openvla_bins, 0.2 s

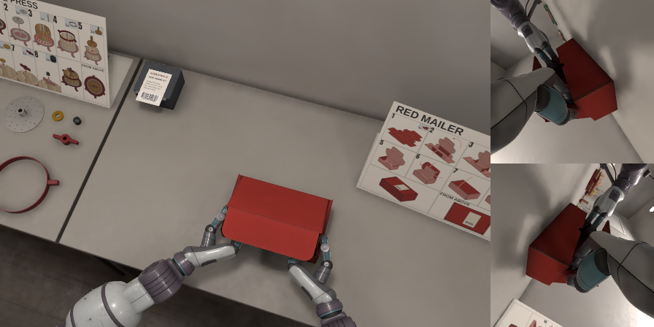R 185 196 1302, 32 -86 41, -95 -28 14, 3, tips 21 42 152, 29 64 154, 6 66 153. L -41 133 1337, 26 -87 41, -96 -23 13, 4, tips 19 -48 153, 30 -69 155, 6 -74 153. Base. Camera 2194, -3 -38 -92

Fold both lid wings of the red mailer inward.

128 128 128 128 128 128 11 128 126 128 128 129 128 128 129 128 128 128 128 128 128 128 7 128 128 128 128 128 128 128 128 128 128 128 128
